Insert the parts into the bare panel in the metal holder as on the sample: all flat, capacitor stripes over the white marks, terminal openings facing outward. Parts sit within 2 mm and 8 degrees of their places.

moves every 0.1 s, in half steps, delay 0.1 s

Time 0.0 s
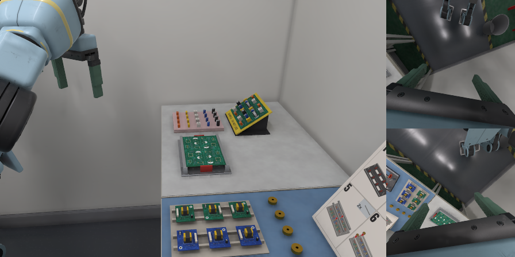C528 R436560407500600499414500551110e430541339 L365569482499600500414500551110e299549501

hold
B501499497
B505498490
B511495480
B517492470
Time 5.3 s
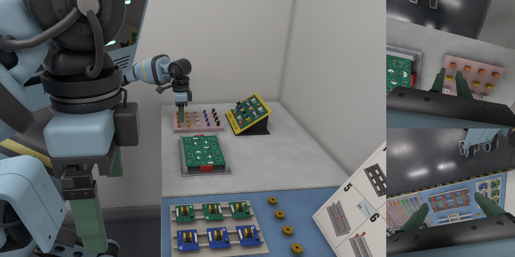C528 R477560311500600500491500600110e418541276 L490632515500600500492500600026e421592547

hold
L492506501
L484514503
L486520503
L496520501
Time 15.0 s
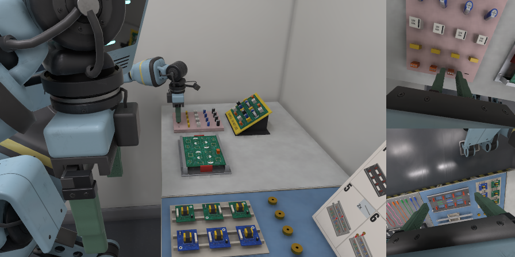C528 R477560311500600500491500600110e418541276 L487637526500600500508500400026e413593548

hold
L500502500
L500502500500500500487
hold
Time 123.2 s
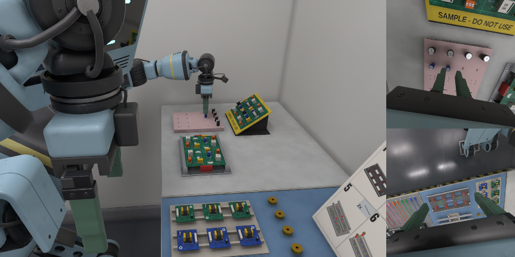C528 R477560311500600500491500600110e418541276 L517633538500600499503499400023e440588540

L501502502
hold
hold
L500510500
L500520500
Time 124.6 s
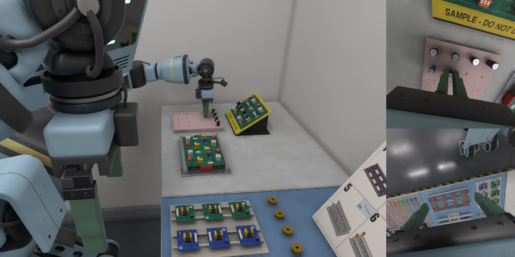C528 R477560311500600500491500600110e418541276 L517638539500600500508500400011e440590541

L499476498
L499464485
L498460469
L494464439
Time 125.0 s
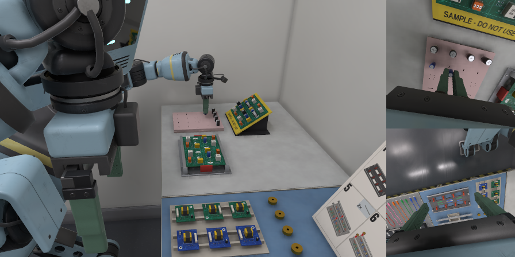C528 R477560311500600500491500600110e418541276 L517632537500600500508500400011e440589540

L489474413e504486499
L487484395e509488497
L487492384e515492488
L486498380e524494485
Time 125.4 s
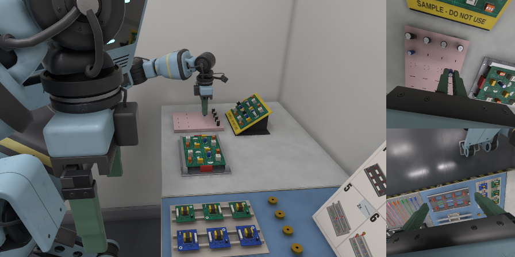C528 R477560311500600500491500600110e418541276 L515627521500600501508501400011e441586540

L488498379e531490481
L487500382e538488476
L487500382
L487502382
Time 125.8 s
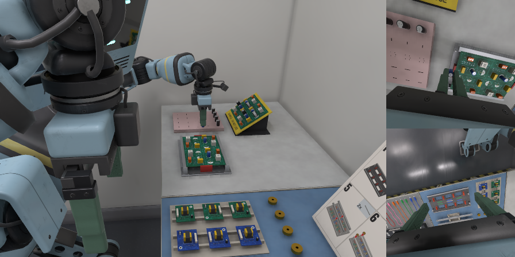C528 R477560311500600500491500600110e418541276 L512627492500600501508501400011e448584536

L487506382
L487508382
L489512388e554488448
L489518408
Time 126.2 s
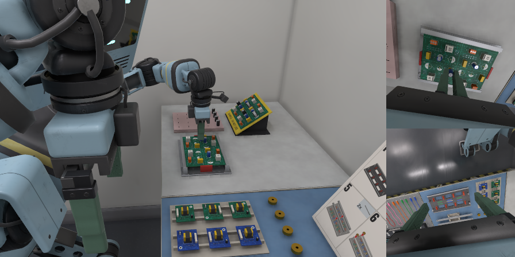C528 R477560311500600500491500600110e418541276 L509628466500600500508500400011e459583527

L493520431
L495518455
L498510475
L499504490
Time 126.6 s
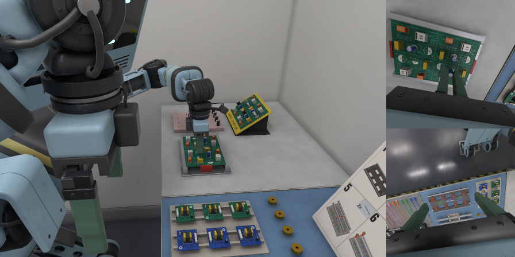C528 R477560311500600500491500600110e418541276 L507632453500600500508500400011e467582519

hold
hold
hold
L500506500
L500510500
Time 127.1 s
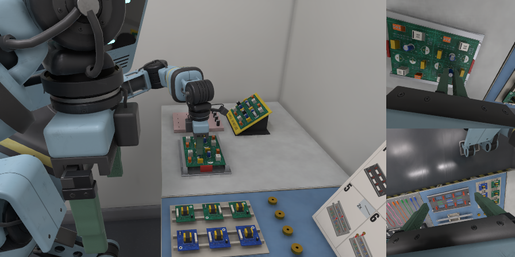C528 R477560311500600500491500600110e418541276 L507632452500600500508500400011e468582518

L500510500
L500506500
L502504499
L504504501
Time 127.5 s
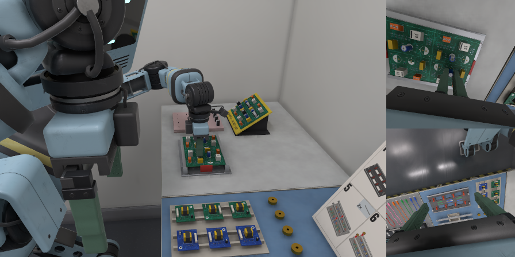C528 R477560311500600500491500600110e418541276 L507633452500600500508500400011e468583519

L503504503
L501502504
L498498501
L495500498
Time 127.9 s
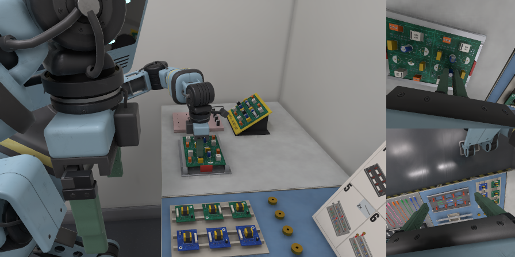C528 R477560311500600500491500600110e418541276 L508634452500600500508500400011e468583519

L497504499
L499508498
L500506500
hold
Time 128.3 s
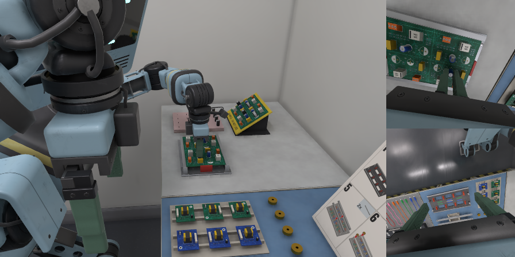C528 R477560311500600500491500600110e418541276 L507635452500600500508500400011e468584519

L500502500
hold
L500502500500500500515
L500502500500500500507
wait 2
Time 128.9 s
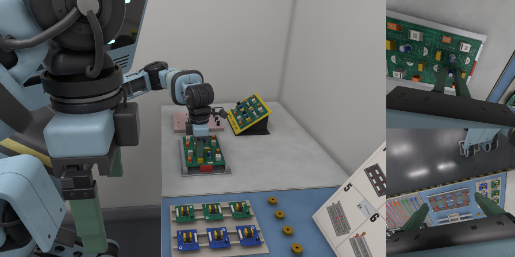C528 R477560311500600500491500600110e418541276 L507635452500600500508500400020e468584519

L500498500
L500486500
L500474500
L500468500
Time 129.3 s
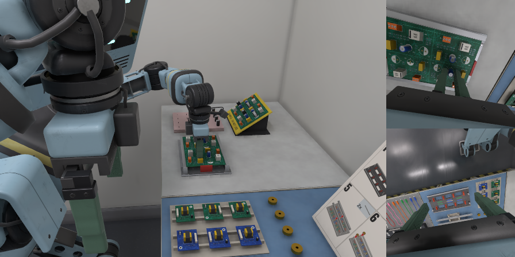C528 R477560311500600500491500600110e418541276 L507635452500600500508500400018e468583519

L499466503
L501472515
L504484535500500500505
L506494568
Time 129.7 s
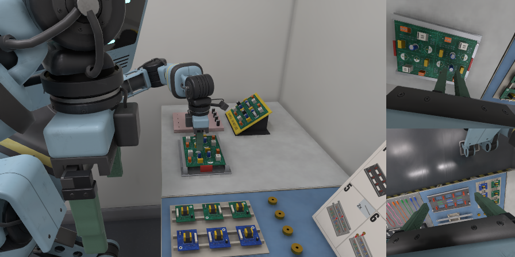C528 R477560310500600500491500600110e418541276 L507627453500600500508500400018e467581519

L509498599e446502552
L510500619
L511500630
L512500633
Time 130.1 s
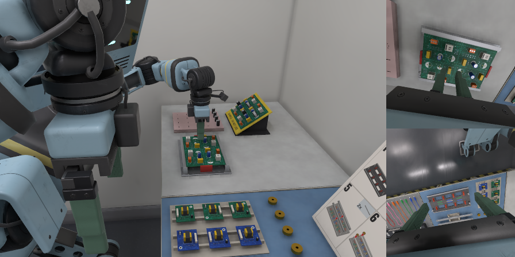C528 R477560311500600500491500600110e418541276 L509626473500600500508500400023e457582529

L512500633
L512500633
L512500633e457508523
L512504633e465502516
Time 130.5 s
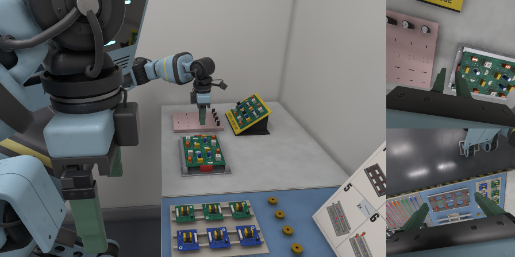C528 R477560311500600500491500600110e418541276 L512626501500600500508500400023e445586538

L512508633e475502513
L514516631
L513522623
L510526602
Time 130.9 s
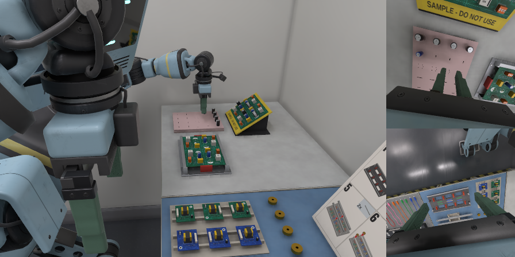C528 R477560311500600500491500600110e418541276 L514628530500600499508499400023e439587541

L508524578
L507518551
L505510528
L502504512
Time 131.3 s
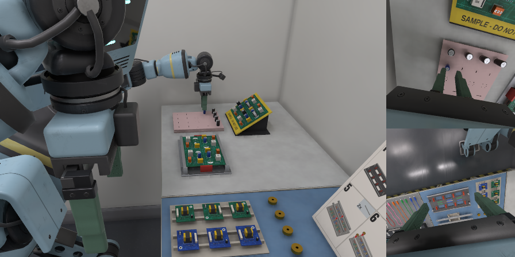C528 R477560311500600500491500600110e418541276 L516633548500600499508499400023e439588541

hold
hold
hold
hold
L502510499
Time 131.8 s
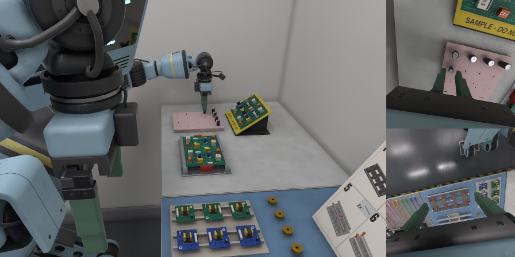C528 R477560311500600500491500600110e418541276 L516634550500600500508500400023e440589541

L501520497
L501522497
L500514500500500500495
L500508500
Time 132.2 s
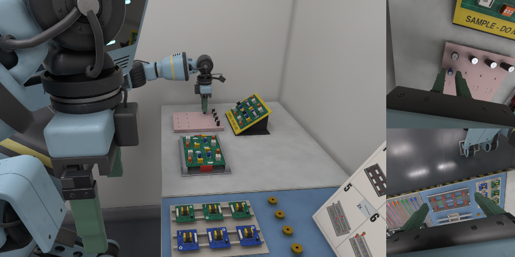C528 R477560311500600500491500600110e418541276 L516637549500600500508500400023e440590541

L500504500
hold
L500500500500500500488
hold
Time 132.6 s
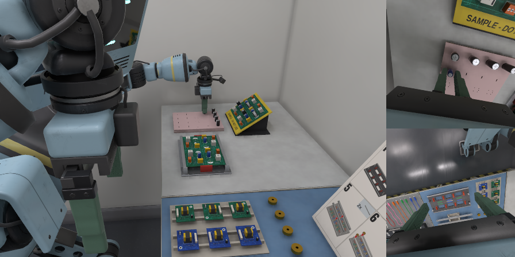C528 R477560311500600500491500600110e418541276 L516638549500600500508500400018e440590541

hold
hold
L500498500
L500488500
L499476498
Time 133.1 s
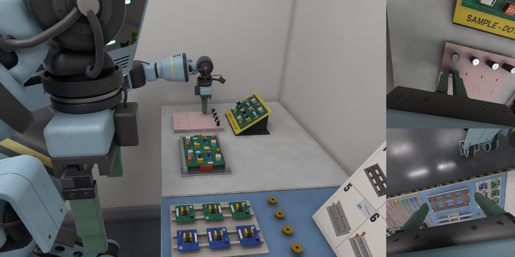C528 R477560311500600500491500600110e418541276 L516638549500600500508500400011e440590541

L498466488
L496464470
L492470439
Re500500500 L487480413e491490503
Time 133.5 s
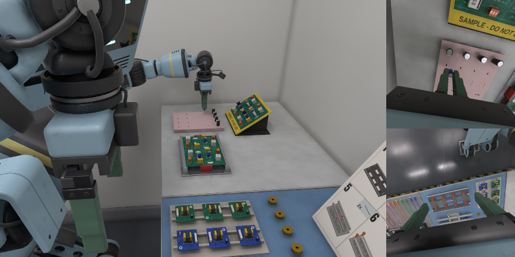C528 R477560311500600500491500600110e418541276 L516631545500600500508500400011e439588541

L483490396e492492503
L482496386e501496502
L483500383e509498497
L482500381e518496492
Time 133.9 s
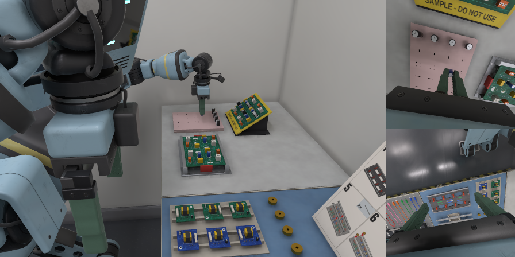C528 R477560311500600500491500600110e418541276 L512629522500600501508501400011e438587541

L482500381e524494485
L482500381e532492483
L483502383e537492479
L485506389e542492475
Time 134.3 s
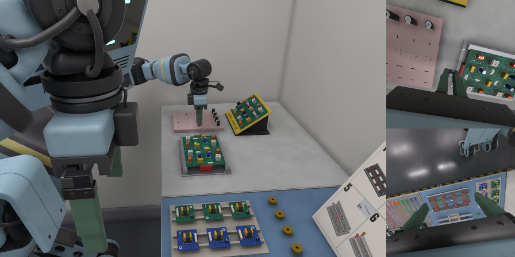C528 R477560311500600500491500600110e418541276 L508629497500600501508501400011e443586539

L488512409e538496476
L491516431e531498481
L493516456
L495510474
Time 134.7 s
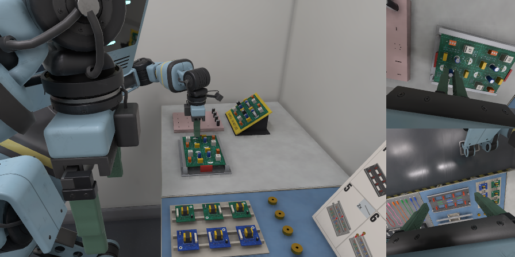C528 R477560310499600500491500600110e418541276 L506631480500600500508500400011e451585534

L499504490
hold
L500500500
hold
L500502500
L500506500
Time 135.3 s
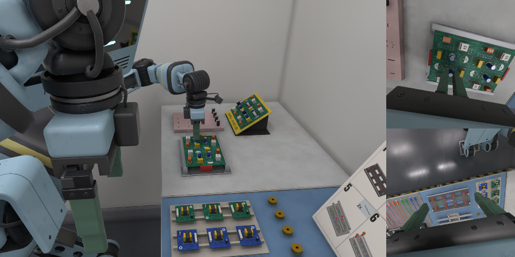C528 R477560311500600500491500600110e418541276 L505632477500600500508500400011e453585533

L497510499
L497510499
L500506500
L503502501
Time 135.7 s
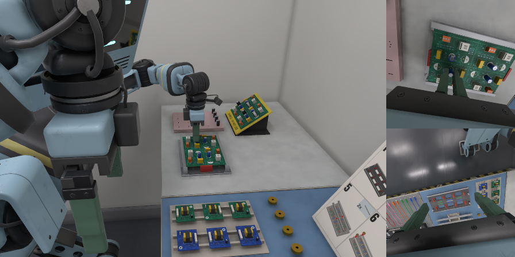C528 R477560311500600500491500600110e418541276 L505634476500600500508500400011e453585533

L504502505
hold
L499500503
L497500499
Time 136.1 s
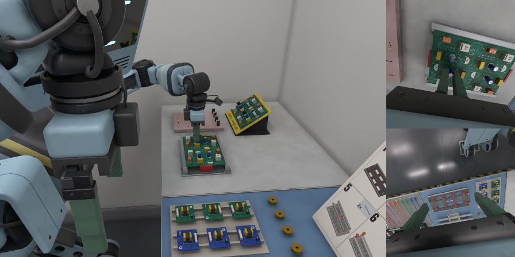C528 R477560311500600500491500600110e418541276 L505634477500600500508500400011e452586533

L497500497
L499504498
L499508498
L500506500
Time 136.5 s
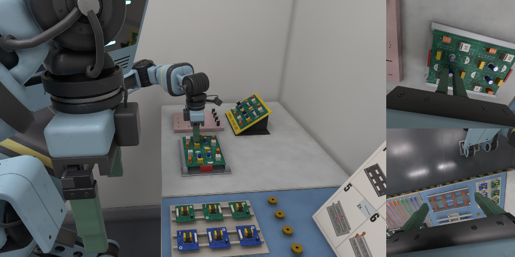C528 R477560311500600500491500600110e418541276 L505634477501600500508500400011e452586533

hold
hold
L500500500500500500514
L500500500500500500507
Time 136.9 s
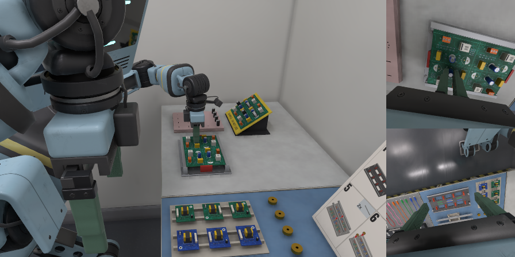C528 R477560311500600500491500600110e418541276 L505635477500600500508500400012e452586533

hold
hold
L500494500
L500482500
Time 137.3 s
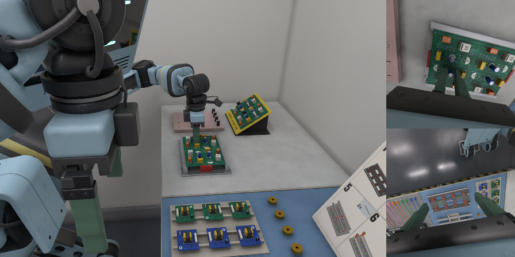C528 R477560311500600500491500600110e418541276 L505635477500600500508500400018e452586533

L501470504500504500500
L506464511500512500500
L514466527500528500509
L526476544500546500500
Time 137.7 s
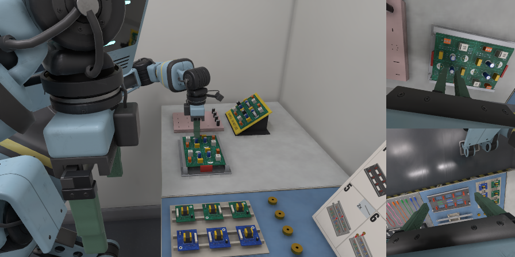C528 R477560311500600500491500600110e418541276 L506628478500600500501500400021e452584533

L532486557500560500500
L537494563502568499500e494500502
L538498567502572499500e495498504
L539500569502572499500
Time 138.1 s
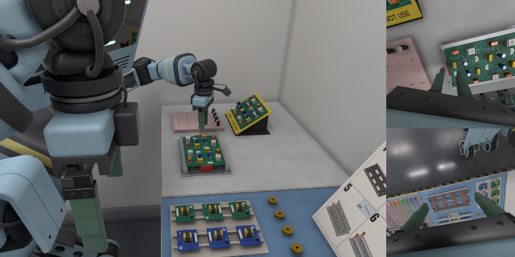C528 R477560311500600500491500600110e418541276 L513626491500600500457500410027e451584534

L539504569502574499500
L541506568500574500500
L540510567500572500500
L537516565502572499500
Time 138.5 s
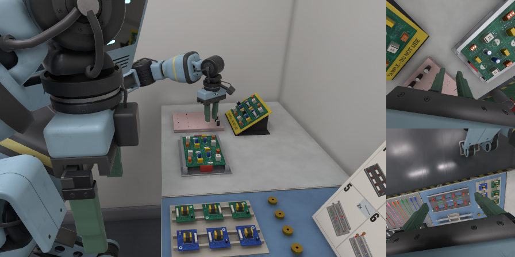C528 R477560311500600500491500600110e418541276 L521626504500600499421499439027e451586534

L533522558501564497500
L527524548501552497500
L520520533502536499500
L511514519502522499500
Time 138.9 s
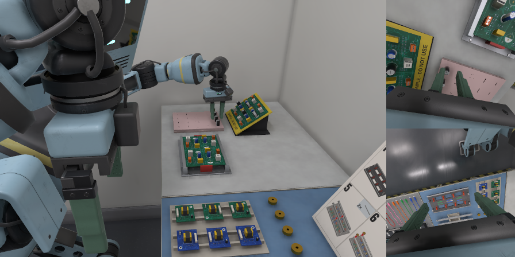C528 R477560311500600500491500600110e418541276 L528631517500600500401500484027e453588533

L505508509500512500500
hold
hold
hold
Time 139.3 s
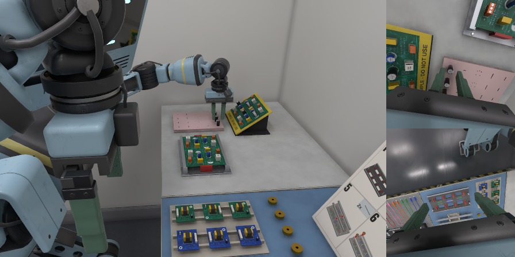C528 R477560311500600500491500600110e418541276 L529633519500600500400499492027e454588532

hold
L500510500
L502518499
L503520501
L500516500500500500495
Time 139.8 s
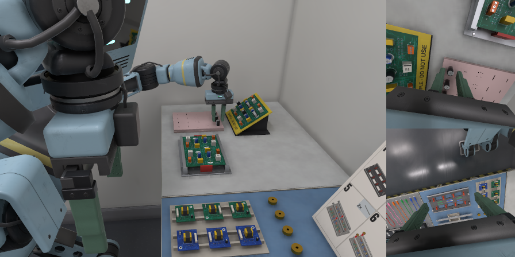C528 R477560311500600500491500600110e418541276 L529635519500600500400500492027e454589532

L500510500
L500504500e498494501
hold
L500500500500500500486
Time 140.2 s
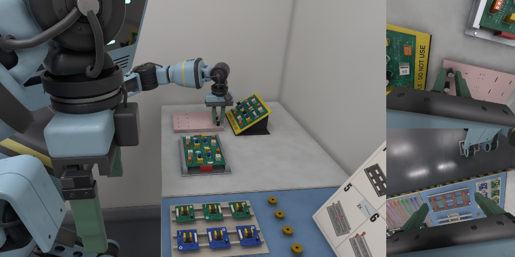C528 R477560311500600500491500600110e418541276 L529637519499600500400499492022e454590532

L500500500
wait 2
L500498500
L500488500
L499474498499498498500
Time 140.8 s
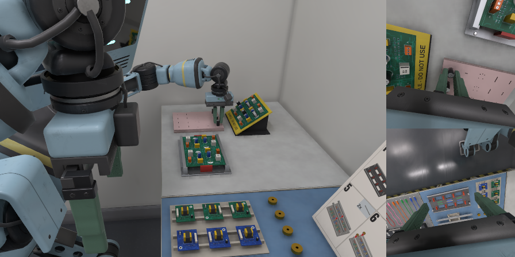C528 R477560311500600500491500600110e418541276 L529637519499600500400499492015e454589532

L497460486499492498500
L493452468500482500500
L489454438501464502500
L485458414501446502500
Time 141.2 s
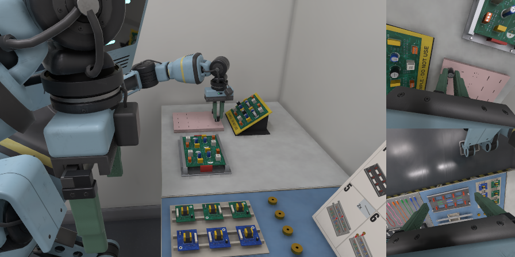C528 R477560311500600500491500600110e418541276 L529631517500600499401500488015e454586532

L480466395500436500500
Re498500501 L479474384498430501500e521480480
L478484383498426501500e527480474
L480492382498426501500e533484467
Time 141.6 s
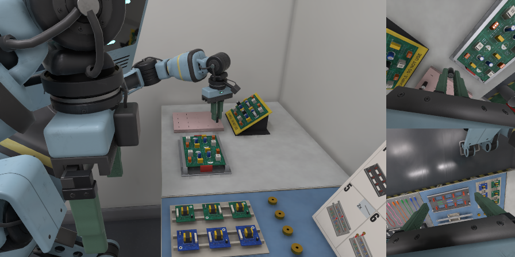C528 R477560311499600500491500600110e418541276 L525622495500600500417500444015e457583529

L480500382498426501500e534488465
L478506383498426501500e537488460
L479512384498428501500
L481518390498430501500
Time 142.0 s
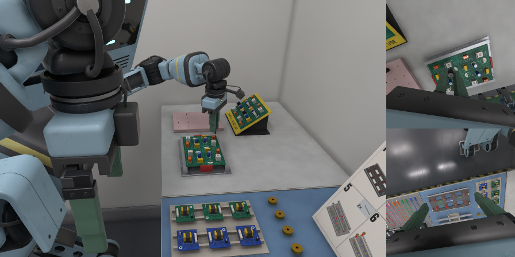C528 R477560311500600500491500600110e418541276 L521621469500600500459500409015e465579521

L485528408498442501500
L488536430498456501500
L491534456500472500500
L496526476500484500500
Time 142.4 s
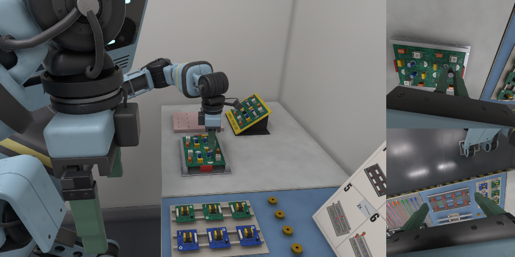C528 R477560310500600500491500600110e418541276 L517627449500600500500500400015e472580512

L499518490500492500500
L499512498
L500504500
hold
